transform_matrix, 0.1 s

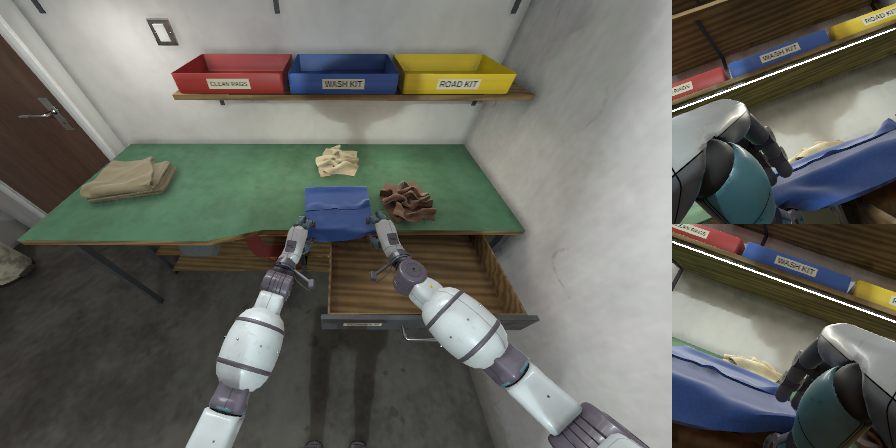R 729 -132 813, 71 28 -65, 67 0 74, 37, tips 22 28 153, 30 85 154, 6 87 155. L 726 96 799, 78 -27 -57, -59 0 -81, 38, tips 22 -28 153, 30 -86 155, 6 -87 155. Base. Head 0 49. Camera 182 0 1464, 66 0 -75, 0 -100 0
right matrix: -0.208 0.671 0.711 0.729 0.961 0.004 0.277 -0.132 0.183 0.741 -0.646 0.813; gripper: 0.037; thumb: 0.022 0.028 0.153; index: 0.030 0.085 0.154; middle: 0.006 0.087 0.155
left matrix: -0.224 -0.591 0.775 0.726 -0.962 0.004 -0.275 0.096 0.159 -0.807 -0.569 0.799; gripper: 0.038; thumb: 0.022 -0.028 0.153; index: 0.030 -0.086 0.155; middle: 0.006 -0.087 0.155
base: 0.000 0.000 0.000
head: -0.001 0.848

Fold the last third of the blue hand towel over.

right matrix: -0.207 0.671 0.712 0.727 0.961 0.004 0.276 -0.132 0.182 0.741 -0.646 0.814; gripper: 0.030; thumb: 0.022 0.031 0.153; index: 0.030 0.083 0.154; middle: 0.006 0.083 0.155
left matrix: -0.224 -0.591 0.775 0.723 -0.961 0.004 -0.275 0.096 0.159 -0.807 -0.569 0.802; gripper: 0.030; thumb: 0.022 -0.032 0.152; index: 0.030 -0.082 0.154; middle: 0.006 -0.083 0.154
